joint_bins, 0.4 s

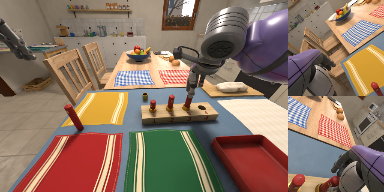R joints 146 52 -87 117 -112 99 -96, 556 -204 123, -1 -2 -100, 92 -40 0, 33, tips 15 23 125, 24 70 126, 6 71 125, -10 40 66. L joints 155 69 -67 110 90 -102 40, 486 302 267, 0 0 -100, -100 0 0, 96, tips 15 12 123, 21 -106 124, 4 -106 125, -13 -107 122. Torso joints 198. Base. Camera 236 -4 333, 82 -4 -57, -5 -100 0

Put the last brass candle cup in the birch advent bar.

139 119 137 113 140 138 117 113 128 126 128 128 130 128 128 130 128 128 128 128 128 128 128 128 128 128 128 255 128 128 128 128 128 128 128 128 128 128 128 128 128 128 128 128
